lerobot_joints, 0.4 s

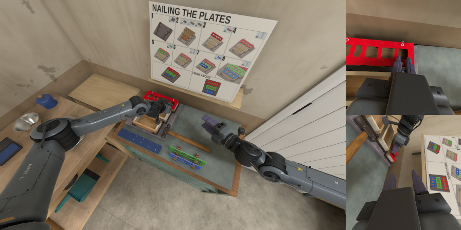R joints 88 63 -120 126 17 -19 -16, 520 -106 231, 70 67 -26, 18 18 97, 45. L joints 72 34 -89 85 -31 -29 98, 687 97 108, 68 -28 -68, -38 -92 0, 14. Torso joints 389. Base. Head 8 58. Camera 228 10 728, 53 7 -85, 14 -99 0
{"right_j1.pos": 87.6, "right_j2.pos": 62.8, "right_j3.pos": -120.5, "right_j4.pos": 125.8, "right_j5.pos": 17.0, "right_j6.pos": -18.9, "right_j7.pos": -16.1, "right_grip.pos": 47, "left_j1.pos": 71.8, "left_j2.pos": 33.7, "left_j3.pos": -89.0, "left_j4.pos": 84.8, "left_j5.pos": -31.2, "left_j6.pos": -29.4, "left_j7.pos": 98.2, "left_grip.pos": 15, "t1.pos": 389.2, "forward.pos": 0.0, "left.pos": 0.0, "turn_left.pos": 0.0, "pan.pos": 8.0, "tilt.pos": 57.9}

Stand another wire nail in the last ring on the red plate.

{"right_j1.pos": 87.6, "right_j2.pos": 62.7, "right_j3.pos": -120.5, "right_j4.pos": 125.8, "right_j5.pos": 17.1, "right_j6.pos": -18.9, "right_j7.pos": -16.2, "right_grip.pos": 47, "left_j1.pos": 72.8, "left_j2.pos": 34.5, "left_j3.pos": -87.8, "left_j4.pos": 86.3, "left_j5.pos": -33.6, "left_j6.pos": -29.7, "left_j7.pos": 99.3, "left_grip.pos": 15, "t1.pos": 389.3, "forward.pos": 0.0, "left.pos": 0.0, "turn_left.pos": 0.0, "pan.pos": 7.9, "tilt.pos": 58.0}
